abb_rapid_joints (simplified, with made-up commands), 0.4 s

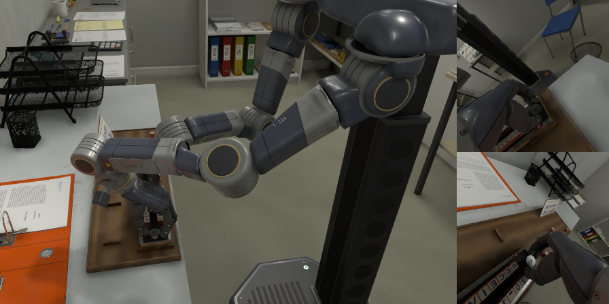R joints -31 28 -4 75 -36 -104 89, 491 -79 798, 0 0 -100, 45 -89 0, 25, tips 14 26 124, 24 67 125, 6 66 125, -10 43 56, -22 42 51. L joints 0 62 -61 31 67 -114 -156, 488 99 799, 0 0 -100, 100 -9 0, 25, tips 14 -26 125, 24 -67 125, 6 -66 125, -10 -42 56, -22 -42 51. Torso joints 576. Base. Camera 481 807 1461, -19 -82 -54, -98 20 4
T_ROB_R: MoveAbsJ [-30.6,27.7,-4.0,74.7,-36.2,-104.3,88.7], v10, fine, tool0;
T_ROB_R: g_MoveTo 25.0;
T_ROB_R: Set_thumb [14.2,26.3,124.2];
T_ROB_R: Set_index [23.7,66.7,125.2];
T_ROB_R: Set_middle [5.9,65.9,125.2];
T_ROB_R: Set_ring [-10.0,42.8,56.0];
T_ROB_R: Set_little [-21.7,41.8,50.9];
T_ROB_L: MoveAbsJ [-0.2,62.2,-61.3,31.4,66.7,-113.9,-155.7], v10, fine, tool0;
T_ROB_L: g_MoveTo 24.9;
T_ROB_L: Set_thumb [13.9,-26.4,124.5];
T_ROB_L: Set_index [24.3,-66.8,125.1];
T_ROB_L: Set_middle [6.5,-65.8,125.5];
T_ROB_L: Set_ring [-10.5,-42.5,55.9];
T_ROB_L: Set_little [-22.0,-42.2,50.7];
Set_torso [576.5];
Set_base [0.0,0.0,0.0];

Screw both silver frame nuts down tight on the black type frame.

T_ROB_R: MoveAbsJ [-24.9,18.4,-7.6,88.2,-31.5,-90.2,62.7], v150, fine, tool0;
T_ROB_R: g_MoveTo 26.1;
T_ROB_R: Set_thumb [14.3,25.9,124.2];
T_ROB_R: Set_index [23.7,67.5,125.2];
T_ROB_R: Set_middle [5.9,67.0,125.2];
T_ROB_R: Set_ring [-9.9,40.6,62.1];
T_ROB_R: Set_little [-21.4,39.9,55.8];
T_ROB_L: MoveAbsJ [7.5,58.4,-55.4,38.3,71.8,-109.4,-131.5], v80, fine, tool0;
T_ROB_L: g_MoveTo 25.9;
T_ROB_L: Set_thumb [14.2,-26.4,124.5];
T_ROB_L: Set_index [23.4,-67.0,125.1];
T_ROB_L: Set_middle [6.5,-67.2,125.4];
T_ROB_L: Set_ring [-10.3,-40.2,62.0];
T_ROB_L: Set_little [-20.9,-38.9,57.0];
Set_base [0.0,-0.1,0.0];
